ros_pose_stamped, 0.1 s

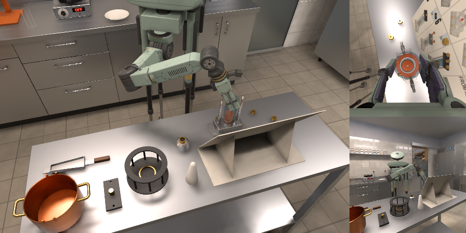R 555 416 170, -12 48 -87, 97 26 0, 55. Base. Camera 1381 363 886, -68 -17 -72, -24 97 0
pose: {position: {x: 0.5549, y: 0.4161, z: 0.1698}, orientation: {x: -0.588, y: -0.768, z: -0.156, w: 0.201}}
gripper: {position: 0.0548}
base: {forward: 0.0000, left: 0.0000, turn_left: 0.000}

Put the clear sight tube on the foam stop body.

pose: {position: {x: 0.5549, y: 0.4161, z: 0.1648}, orientation: {x: -0.588, y: -0.768, z: -0.157, w: 0.201}}
gripper: {position: 0.0462}
